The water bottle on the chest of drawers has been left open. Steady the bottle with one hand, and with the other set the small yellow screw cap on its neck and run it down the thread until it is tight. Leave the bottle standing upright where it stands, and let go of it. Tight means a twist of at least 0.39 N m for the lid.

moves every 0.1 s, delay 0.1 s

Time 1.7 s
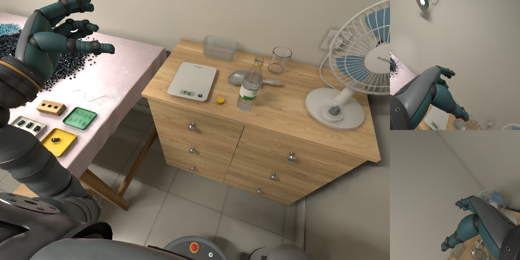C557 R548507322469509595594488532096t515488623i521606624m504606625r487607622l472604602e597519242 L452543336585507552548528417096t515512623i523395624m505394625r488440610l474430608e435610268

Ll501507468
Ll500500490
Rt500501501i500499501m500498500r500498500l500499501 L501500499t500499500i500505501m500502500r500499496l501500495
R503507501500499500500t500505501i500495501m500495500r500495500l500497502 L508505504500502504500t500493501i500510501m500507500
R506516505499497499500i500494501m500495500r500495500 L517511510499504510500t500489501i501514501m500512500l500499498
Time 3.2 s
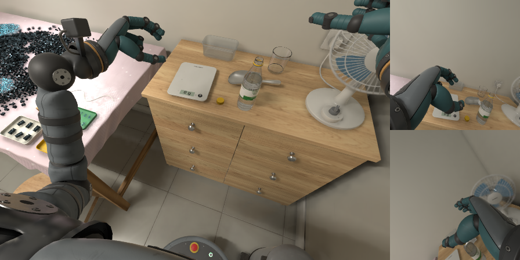C557 R556535332451515586585486551090t515494624i521600625m504599625r488600622l472600605e606543234 L477563351580551531513537408049t515486624i524421626m506421625r490460566l478461559e429604277

R505510503499499500500e496544504 L508506504500502504500
R504510503500498500500e494538502 L508506504499502504500
R504510503500498500500e493529502 L507506504499502505500
R504511503499498500500e494523500 L507506503500502505500
R503512503499498499500e495519499 L509507504500502505500
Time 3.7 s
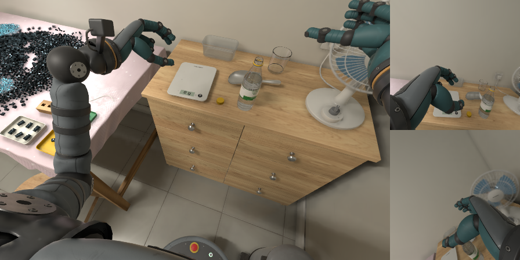C557 R559541335448517584583486554090t515494624i521600625m504599625r488600622l472600605e604564236 L481568354576559527505537407048t515485624i524421626m506422625r490460566l478461559e430602281

R506522507499496499500e495519495 L517515510499504510500
R509533512499494499500e496518491 L525522515498506514500
R510538514499493499500e497513491 L529525516498507516500
R509537514498493498500e496512495 L529526516498507517500
R507537513498493498500e494515499 L528527515498507517500
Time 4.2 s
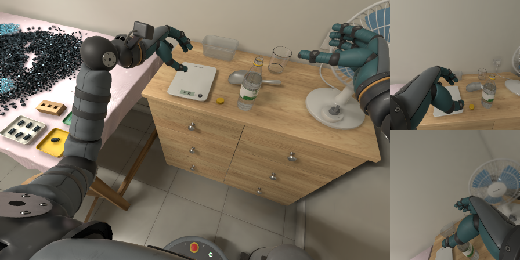C557 R562556340441520578577486562090t515494624i521600625m504599625r488600622l472600605e602574232 L492578361564574519489534406048t515485624i524421626m506422625r490460566l478461559e432598288

R506538513498492498500e492515503 L527528514499507516500
R505538514498492498500e492511506 L526529514499507516500
R504537514498493498500e494506510 L526530513498507517500
R502537514498493498500e497499513 L526532512498507517500
R500537515498493498500 L525532511498507516500
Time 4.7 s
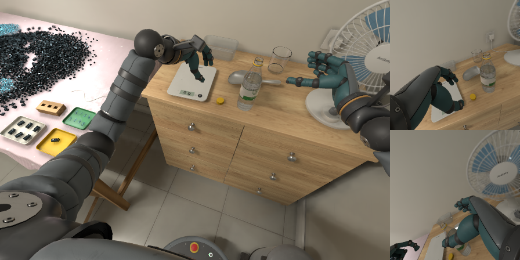C557 R565577348431525568567486573090t515494624i521600625m504599625r488600622l472600605e598580233 L506595369538592508466522409048t515485624i524421626m506422625r490460566l478461559e442591298

R499537515498494498500 L523533511499507516500
R497536514498495499500 L522534510499507516500
R494533512499497499500 L520535508499506513500
R492529510 L518535507499505510500
R490524508 L514531505500503506500
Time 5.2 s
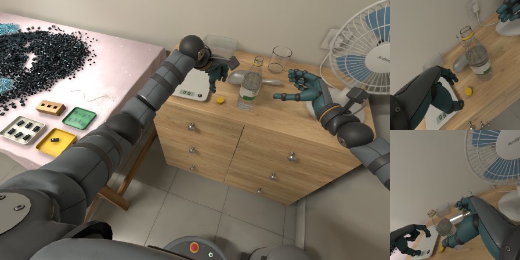C557 R564598356425529559558487580090t515494624i521600625m504599625r488600622l472600605e596576244 L518615375509600501449506414048t515485624i524421626m506422625r490460566l478461559e458584304

R491517505 L509524502
R494509502 L504514500
hold
hold
hold
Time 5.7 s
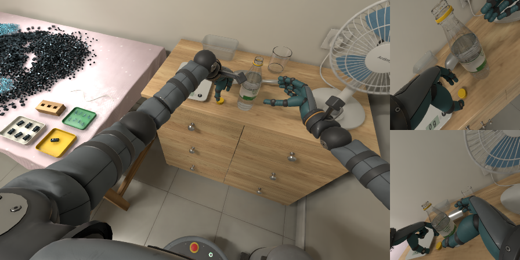C557 R561606360425529559558487580090t515494624i521600625m504599625r488600622l472600605e591580248 L523626377504600501447503415048t515485624i524421626m506422625r490460566l478461559e465583304

hold
hold
R498499498 L498499498
R498498497 L498498497
hold
R498499498
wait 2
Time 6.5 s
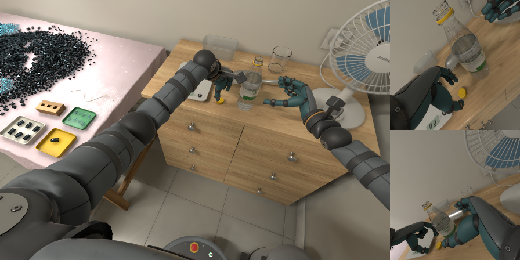C557 R561606359425529559558487580090t515494624i521600625m504599625r488600622l472600605e591580247 L522625377504600501447503415048t515485624i524421626m506422625r490460566l478461559e465583304

R492503505502501502500 L499504499
R484507511504502504500 L498509500
R479509515505504506500 L498512500
R478509517506505507500 L498513500
R476509518506505507500 L499513499
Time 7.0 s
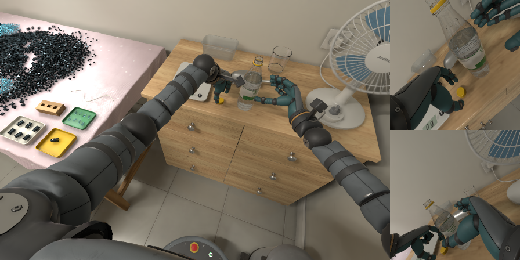C557 R554609365426520564562486577090t515494624i521600625m504599625r488600622l472600605e584587251 L522630377504600501447503415048t515485624i524421626m506422625r490460566l478461559e465584304

R476506518505504506500 L499512499
R476504518504503504500 L499510499
R478502518503502502500t500504500i500497500m500497500r500497500l500501500 L499508498t500497500i500503500m500502500
R482501515501501501500t500506500i500495500m500495500r500495500l500499501 L499506498t500495500m500503500r500500499
R486499511t500506500i500495500m500495500r500495500l501498501 L499504498t500498500m500502500
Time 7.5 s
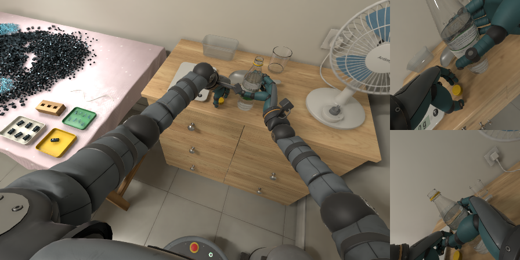C557 R542612376428508569567486573086t515497624i521597626m504598625r488598622l472601604e565590263 L522636378504600501447503415046t515483624i524423626m506423625r490460566l478461559e467584303

R493498504t500505500i500499500m500495500r500495500l501496502 Lt500495499i500504499m500503499
Rt500506500i500502500m500495500r500495500 Lt500501500i500501500m501500500
Rt500506500i500502500m500495500r500495500l500496502 L500499498i500499500
Rt500505500m500495500r500495500l500496502 Lm500499500
Rt500505500m500495500r500495500l500496502 Li500499500
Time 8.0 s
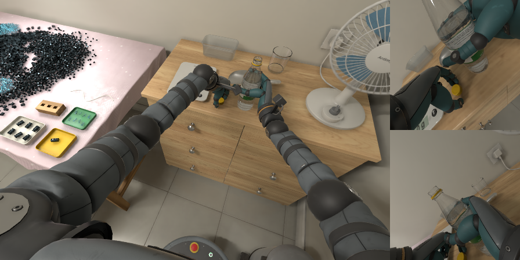C557 R540612379428508569568486572072t515506624i521597625m504589625r488590622l472595607e558587268 L522637378504600501447503415042t515481624i524425625m507424625r490460566l478461559e468584303

Rt500505500m500495500r500495500l500496502
Rt500504500m500495500r500495500l500496501
R499498496t500504500m500495500r500495500l500501500 L499499497t500501500
R499497495t500504500m500495500r500495500
Rm500495500r500495500 L499499497
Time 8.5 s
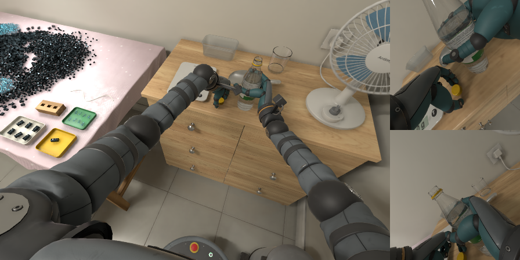C557 R540612379428508569568486572062t515512624i521597625m504582625r488582622l472591608e559588268 L522637378504600501447503415043t515482624i524424625m506424625r490460566l478461559e468584303

Rt500503500m500495500r500495500
Rt500503500m500495500r500495500
Rt500503500m500495500r500495500
Rt500503500m500495500r500495500
Rt500503500m500495500r500495500
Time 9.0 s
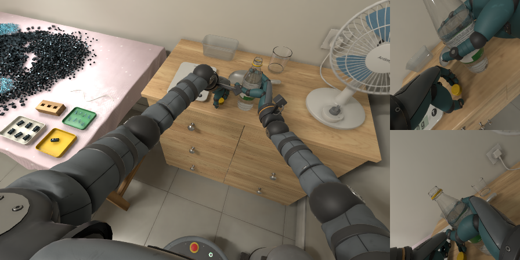C557 R540612379428509569568486572053t515517624i521597625m504574625r488574622l472593608e560588267 L522637378504600501447503415043t515482624i524424625m506424625r490460566l478461559e467585303

Rm500495500r500495500
Rt500503500m500495500r500495500
Rm500495500r500499500
Rt500503500m500495500r500501500 Lt499500500
Rm500495500
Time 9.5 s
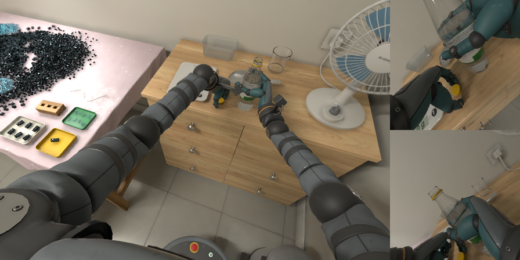C557 R540612379428508569568486572046t515520624i521597625m504566625r488570622l472593608e560588267 L522637378504600501447503415043t515482624i524424625m506424625r490460566l478461559e467585303

Rt500499500m500499500 Lt500495500i500505500m500504500
Rt500508499i500494501m500498499r500505500l500497501
Rt501519495i500488501m500495497l500496501 Li500505500m500504500
Rt502527492i500485501m500493497l500496501 Lt500496500i500505500m500504500
Rt502523493m500492497l500497501 Lt500496500i500505500m500504500
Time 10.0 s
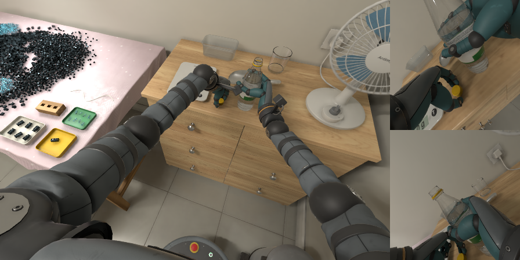C557 R540612379428508569568486572035t516527623i521590626m504563625r488575622l472589609e560588267 L522637378504600501447503415034t515478624i524430625m506429625r490460566l478461559e467585303

Rt501520494i500491500m500490497r500496499 Lt500496500i500505500m500504500
R499498497t501517495m500489496 Lt500496500i500505500m500504500
Rr500496499 Lt499500500i500506500m500504500
Lt500497499i500502499m500501500
Lt501491498i499503499m500502499r500500499l501500499
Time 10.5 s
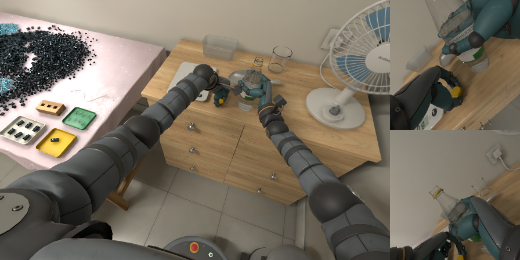C557 R540612379428508569568486572026t516532621i521584626m503562624r488571621l472587610e559588267 L522637378504600501447503415027t515476625i524436626m506434625r490460566l478461559e467585303

Lt502484496i499504498m500504498r500500497l501500497
Lt501484496i499506498m500505498
Rt500515496r500501501 Li499508498m500507498r500500497l501500497
Lr500500497
Ll500500498
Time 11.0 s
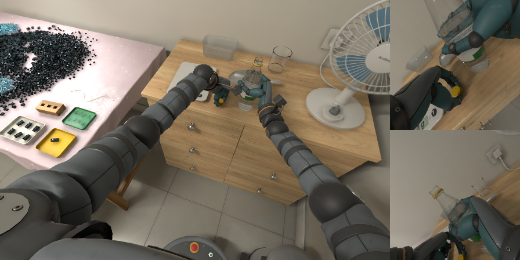C557 R540612379428508569568486572026t516532622i521584626m503562624r488571621l472587610e559588267 L522637378504600501447503415024t515473624i524436625m506433625r490460562l479461556e467585303

Lr500500497l500500498
Ri500497501m501491497r500501500
Lt502486497r500499497l500499498
L499491498
L499478498
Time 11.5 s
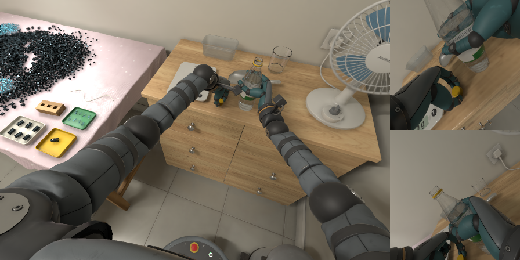C557 R540612379428508569568486572027t516531622i521585626m504562624r488572622l472587610e559588267 L522637377504600501447503415024t515474624i524436625m506433625r490460558l479460553e467585303

L499465498500498500500r500499499l500499499
Rt501515496i500494500r500499500l500501500 L500456498500494500500
L500450498500492500500
L499448498500491500500r500499499l500499499
L500447498500491500500
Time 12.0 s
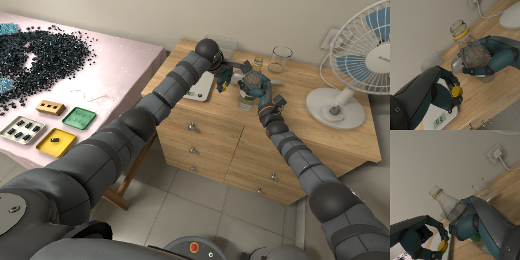C557 R540612379428508569568486572027t516531622i521584626m504562624r488572622l472589609e560588267 L522614377504600501455503411024t516474624i524436625m506433625r490459557l478459552e465582305

Rt500515496i500497500r500501500l501500500 L500447498500491500500
L502448498500490500500r499499499
L504448497500490500500
L512451495501491500500
L523458493501491500500
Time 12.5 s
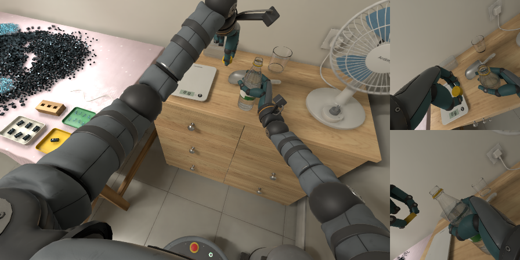C557 R540612379428508569568486572026t516531622i521584626m504562624r488573622l473590609e560588267 L524585377504600503473504404024t516474624i524436625m506433625r490457556l478458551e470569309

Rt500514496r500499500l500499500 L534471491500491500500
L542489489500491500500e535464491
L540503490501493500500e530469489
Rt500514497r500501500l500498501 L529509493501495500500e527477487
L517509495500497499500e519487489
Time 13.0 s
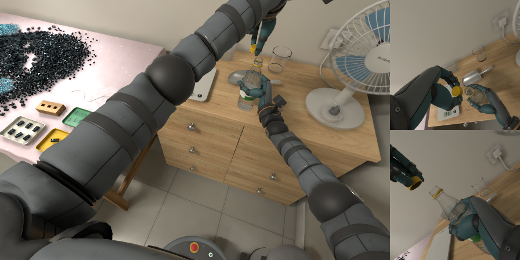C557 R539612379428508569568486572027t515531622i521584626m504562624r488572622l473589609e559588267 L543577373503600504488504401024t516474624i524436625m506433625r490457556l478458551e486552307

L505507496e508495496
Rt501515496r500499500l500501500 L499504497e501499500
L497503498e500499500
hold
hold
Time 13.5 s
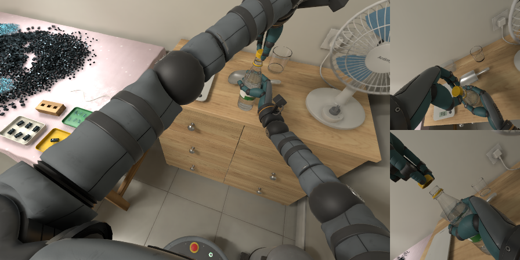C557 R540612379428508569568486572027t516531623i521584626m504562624r488572622l472589609e559588267 L547580373504600504490504401024t516474624i524436625m506433625r490457556l478458551e490549304

Rr500501500
hold
L497500497
L496501497
hold
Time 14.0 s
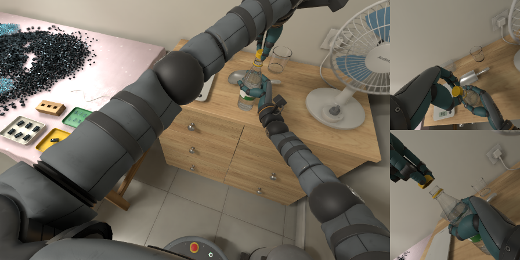C557 R540612379428508569568486572027t516531622i521584626m504562624r488573622l472589609e559588267 L546580373504600504490504401024t516474624i524436625m506433625r490457556l478458551e490549305

Rt500514496r500499500l501500500
hold
hold
hold
Rr500501500l500499500
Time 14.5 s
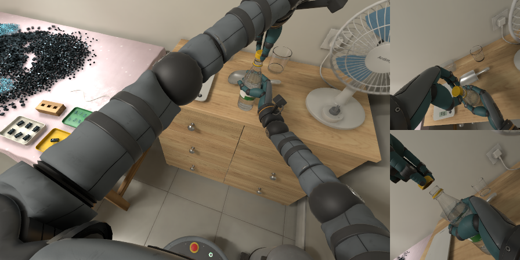C557 R540612379428508569568486572027t516531622i521584626m504562624r488572622l473590609e559588267 L546581373504600504490504401024t516474624i524436625m506433625r490457556l478458551e489550305

hold
hold
Rr500499500l500498501
L498501498
L499504499
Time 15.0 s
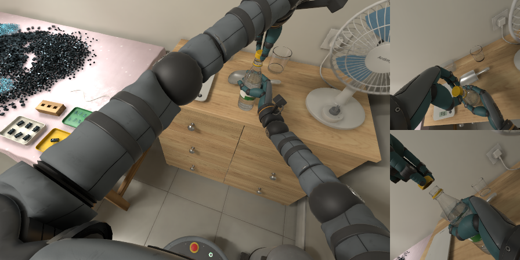C557 R540612379428508569568486572027t515531622i521584626m504562624r488572622l473589609e559588267 L546581373504600504490504401024t516474624i524436625m506433625r490457556l478458551e489550305

Rr500501500l500501500 L499506499
L498506498
L498506498e500498500
L498505498e499497499
Rm501492497r500499500 L497503498e501499499
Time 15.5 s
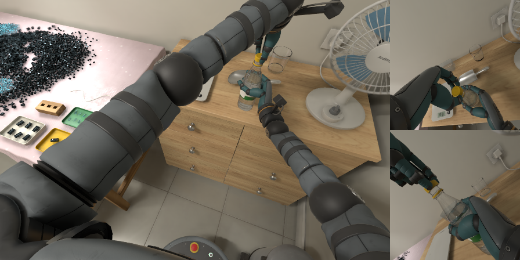C557 R540612379428508569568486572027t516531622i521584626m504562624r488573622l472590609e559588267 L547584373504600504489504401024t516474624i524436625m506434625r490457556l478458551e489550305

Le502500498
hold
hold
hold
Rt499513497r500501500 L498501497t501484496m499508497
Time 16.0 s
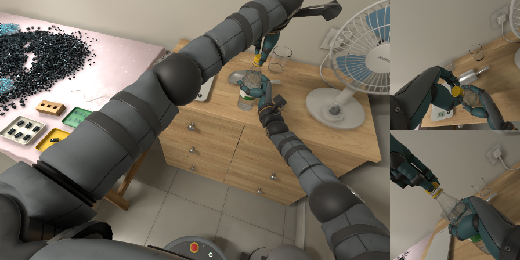C557 R540612379428508569568486572027t516531622i521584626m505562625r488572622l472590609e559588267 L547585373504600504490504401024t516474624i524436625m506434625r490457556l478458551e489550305

L497503497500502500500t501483495i498509497m499509496
L497503497501514500500t501482495e484502510
L498501497500527500500
L497501497499536500500
Rt500515496m500492498r500499500l501500500 L498501498500540500500
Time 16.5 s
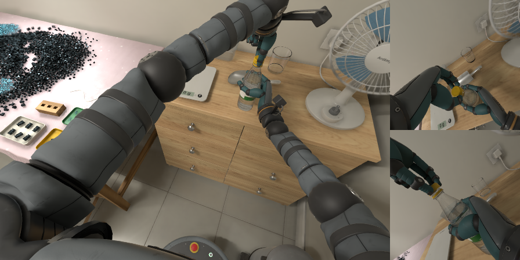C557 R540612379428508569568486572028t515530623i521584626m505562625r488573622l472590609e559588267 L547586373504600502462504408023t516473624i524436625m505434624r490457556l478458551e483552309

L498501498501533499500
L498501498500525499500
L498501497500521500500t500485496i499507498m501507498
L499501496501513500500t500494499i500503499m500502499
Rt500514496m500491496r500501500 L498500496t500501500i500499500m500499500
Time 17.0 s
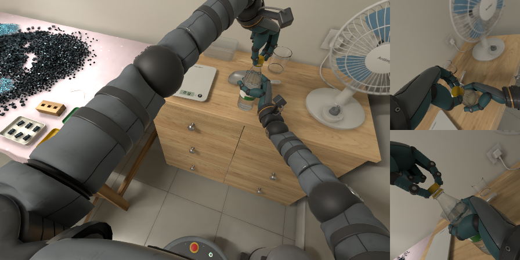C557 R540612379428508569568486572027t515531623i521584626m504562625r488572622l473590609e559588267 L546586373506600500421505439023t516474624i524436625m506434625r490457556l478458551e482549309

L498500496500501501500t500501500i500499500
Lt500501500i500498500m500498500
Lt500502500i500498500m500497500
Rm501492497r500499500l500499500 Lt500504500i500494500m500495500r500500501l500500501
Lt499505499i500493500r500500503l501502503
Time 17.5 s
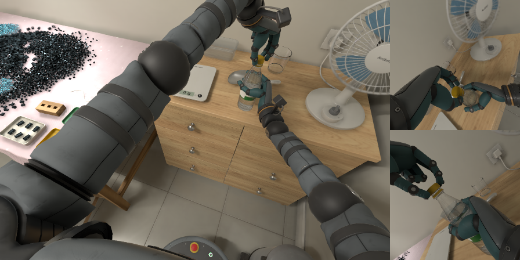C557 R540612379428508569568486572027t516531622i521584626m504562625r488573622l473590609e559588267 L547586373505600499419504441030t516477625i524433625m506431624r490457556l478458551e484547308

Lt499503500m500497501r501503505l501502506
Rr500501500l500498501 Lt499500500r500502506l500501503
Lr500501503l501502503
Lm501500500r500500502l501501503
Rr500499500l500501500 Lr500500502l501501503
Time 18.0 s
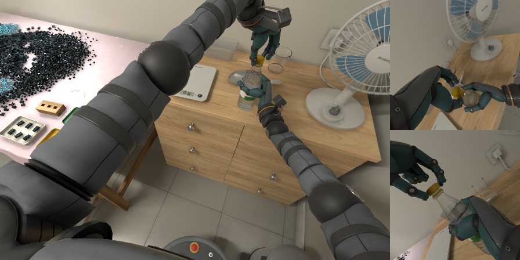C557 R540612379428508569568486572027t515531622i521584626m504562625r488573622l472589609e559588267 L547586373505600500419504441038t515480624i524427625m506427625r490460562l478461556e484547308

Lr500500502
Lr500500502l500500501
Lr500500502l500500501
Rr500501500l501499500
L497499496500496499500
L496500495500488499500e483512509
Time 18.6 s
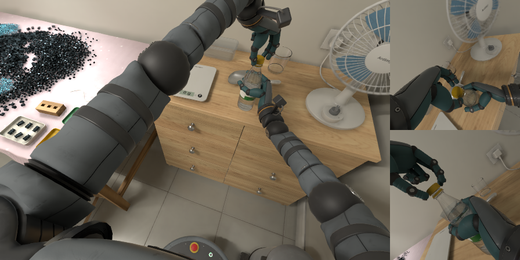C557 R540612379428508569568486572027t516531622i521584626m504562625r488572622l472590609e559588267 L547586373505600500419504441038t515480624i524427625m507427625r490460566l479461559e484547308

L496500495499481499500e482510507
Re499500501 L497501495499477498500e490508503
L498498495499468497500e498506500
L498499495499460497500e507502496
Rr500499500l500502500 L498501496500456496500
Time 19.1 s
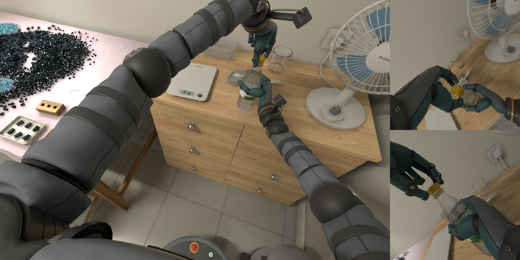C557 R540612378428508569568486572027t516531623i521584626m504562625r488573622l473588609e559588267 L546586373508600501449505414038t515480624i524427625m507427625r490460566l479461560e476552311

L499499496500457496500
L499499496500462497500t500495499i499502500m500503499e534484484
Rr500501500l500499500e498498502 L500500497501468498500t500498500i500501500m500502500e538480479
L498499498501481499500t500496500i500505500m500505500
L498498497500494499500t500497500m500504500
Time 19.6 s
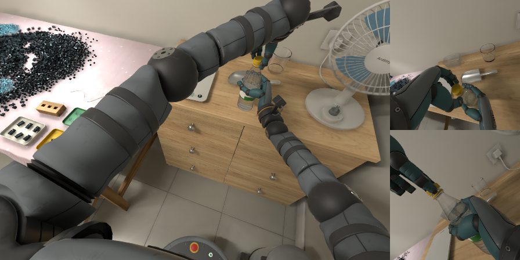C557 R539612379428508569568486572027t515531622i521584626m504562625r488572622l473589609e559588267 L546587372510599509521507403033t515477624i524428625m507429625r490460566l479461560e490547305

Rt500513497r500499500l500498501 L497499497500499499500t500497500i500505500m500505500
Lt500497500i499500500m499500500
Lt500497500i500499500m500499500
Rt501514496r500501500l501500500 L498500497i500502499m500502499
Lt500492498i499508499m500507498r500500498l500499498
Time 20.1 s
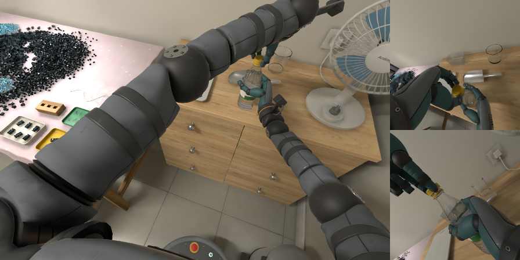C557 R540612379428508569568486572028t515530623i521584626m504562625r488572622l472589609e559588267 L546586373510599510527507404028t515473624i524430625m506431625r490460566l479461560e492546303

Lt501486496i499511498m500510497r500500497l501500497
Rm500492498r500499500l500499500 Lt501484495m500510497r500500497l501500497
L498500497500501500500t501483495i499510497r500500497l501499497
L498499498500511500500r500500497l501500498e486501509
Rt500513497m500491497r500501500l500499500 L497499497500522500500m499510497r500500497l500500498
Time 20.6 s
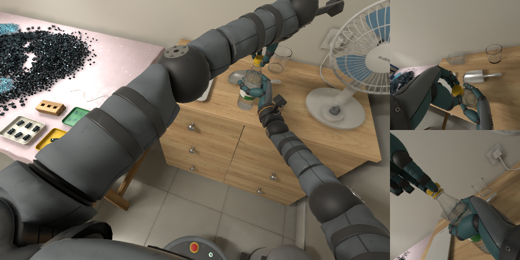C557 R540612379428508569568486572027t515531622i521584626m504562625r488572622l473588609e559588267 L546586373510599510526507404024t515472624i524433625m507434625r490460562l479461556e492546303

L495500498500531500500m499509497r500500497l500500498e462505518
L497500498500539500500e465506515
Rt501514496r500499500l500499500 L498500499500541500500r500499498l500499498
L499500499500539499500e484505505
L499500499500536499500
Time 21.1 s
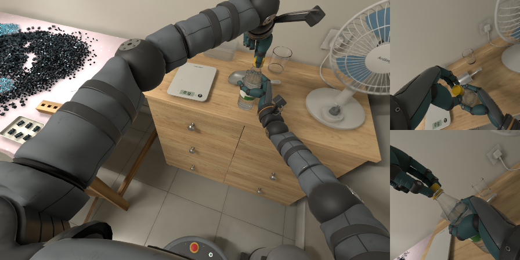C557 R540612379428508569568485572028t515530623i521584626m504562625r488573622l473587609e559588267 L545586373513599502466507406023t515472624i524433625m506434625r490460558l479460553e473549312

L499500499500530500500r499499499l500499499
Rr500501500l500499500 L500500498500524500500
L500500498500521500500t501486496i499508498m500507497r500499499
L499500497500513500500t500495499i499503499m500503499r501500500
L499500495500505500500t500501500i500499500m500499500l500501501
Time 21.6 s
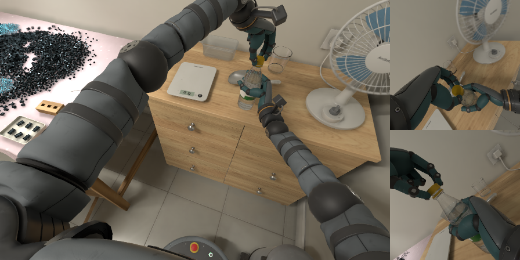C557 R540612379428508569568486572027t515531622i521584626m504562625r488572622l473585609e559588267 L546586373513599495423507437024t516472624i524434625m506434625r490458557l478459552e477548311

Lt500501500i500499500m500499500r500501501
Lt500501500i500498500m500498500
Lt500502500i500498500m500498500
L498500496t500505500i500496500m500494500r500500501
Lm500494500r500500502l500500503
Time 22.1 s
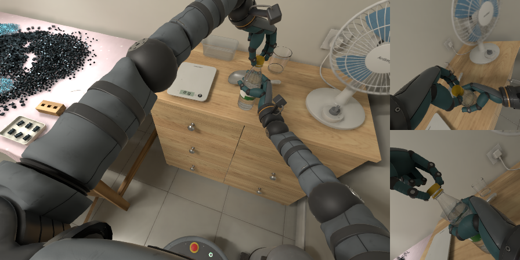C557 R540612379428508569568486572027t515531622i521584626m504562625r488572622l473585609e559588267 L546586373513599494420507441029t516475624i524431625m506432625r490459558l478460552e479547310

Li500497500m500496500r500499504
Lr500500504
Ll500500502
Rt502513497m501490496r500499500l500499500 Lr500500502
Lr500500502l500500502
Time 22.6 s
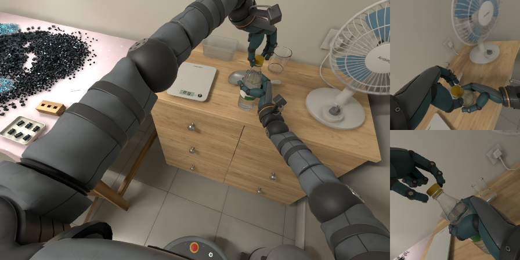C557 R540612379428509569568486572027t515531622i521584626m504562625r488572622l473585609e559588267 L546587373513599494420507441038t515479624i524427625m506426625r491459562l478460556e479547310

Lr500501503l501501503
hold
Rt500514496m500491496r500501500l500499500
hold
L497499495
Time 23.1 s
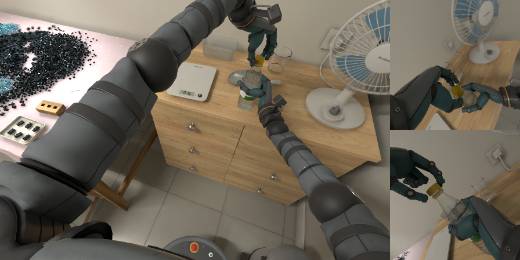C557 R540612379428509569568486572027t516531623i521584626m504562625r488572622l473584609e559588267 L546586373513599494420507441038t515479624i524427625m506426625r491460565l479461559e479547310

L497499494
hold
Rr500499500l500499500
hold
hold
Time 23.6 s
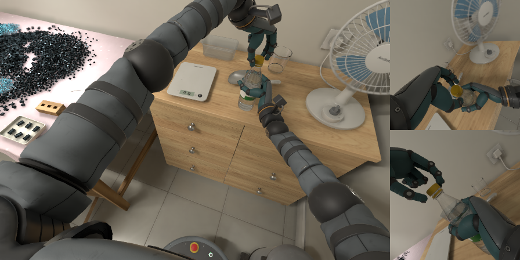C557 R540612379428508569568486572027t516531622i521584626m504562625r488572622l473583609e559588267 L545586373513599494420507441038t515479624i524427625m506426625r491460566l479461559e478548311

L498499496500490500500
Rr500501500l500499500 L498499496501480500500e480503507
Re498499502 L498500496501475500500e486500504
L499499496500469500500e500503499
L500499497499464499500
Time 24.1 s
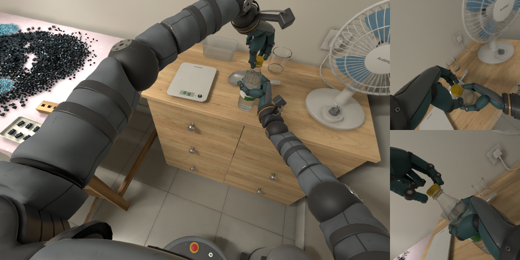C557 R540612378428508569568486572027t515531622i521584626m504562624r488572622l473581609e559588267 L545587372513599498437507423038t515479624i524427625m506426625r491460566l479461559e471549313

Rt501513497m501492497r500499500l500499500 L501499497500460499500
L501499497500457500500t500499500i500501500m501501500
L501499497500461500500t500498500
L500499498500468500500t500492499i499504499m500503499r499499499l500500499e544490477
Rr500501500l500499500 L499499498500477500500t499497500i500504500m500504500r499500501l500500501
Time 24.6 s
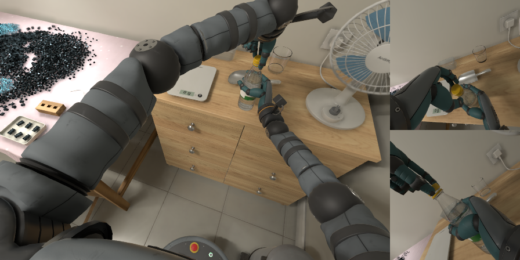C557 R540612379428508569568486572027t516531623i521584626m505562625r488572622l473581609e559588267 L546586372512599508506507400037t516479624i524427625m507427625r491460566l479461559e482547309

L498498497500489500500t499497500i500504500m500504500r500500501l500500501
L497500496500497500500t500498501i500503501m500504501
Li500504500m500504500
Rt501514496r500499500l500499500 Lt500501500i500501500m499500500
Lt500494498i499503499m500502499r500500499l501500499
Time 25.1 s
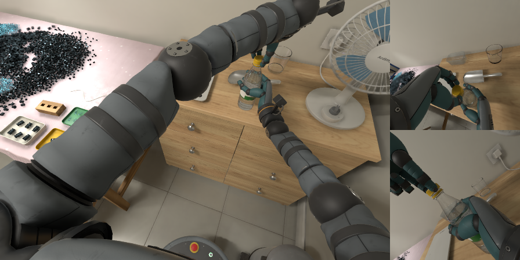C557 R540612379428508569568486572027t515531623i521584626m505562625r488573622l473580609e559588267 L546586373510599510527507404027t515474625i524432626m506431626r490460566l478461560e492544303

L498501497t501486496i499506498m500505498r500500497l501500497
Lt502482495i499509498m500508497
Rr500501500l500499500 L497500497500506500500r500500497l501500497
L497500497500517500500t501484495m500509497r500500497l500500498
L496500499500526499500i498510497r500500497l500500498
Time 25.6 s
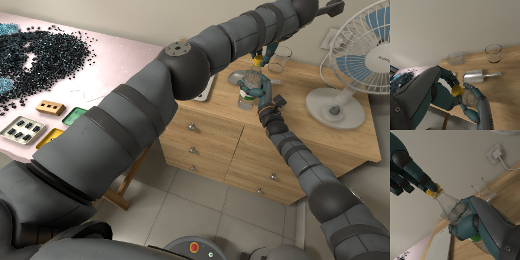C557 R539612379428508569568486572027t516531622i521584626m505562625r488572622l473579609e559588267 L546586373510599510523507403024t516472624i524432625m506432625r490460563l479461557e490545304

L496500499500535499500r500500497l500500498
Rr500499500l500499500 L497500498500541500500r500500497l500499498e468505511
L498500499500540500500
L499500499500538500500t500484496r500499498l500499498
L499500499500533500500
